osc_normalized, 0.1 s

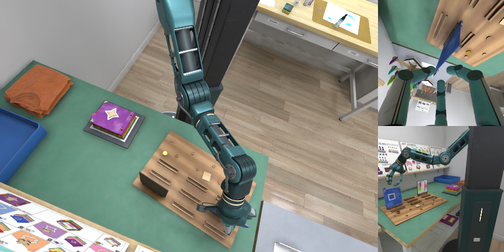R -40 619 195, -35 31 -88, -72 -70 4, 28, tips 0 -22 152, 19 11 152, -19 11 152. Base. Camera 215 558 863, -25 -39 -89, -95 26 15

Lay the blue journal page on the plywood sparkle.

[-0.004, -0.005, -0.022, 0.000, -0.007, 0.007, 0.63, 0.000, 0.000, 0.000, 0.000, 0.000, 0.000, 0.000, 0.000, 0.000, 0.000, 0.000, 0.000]
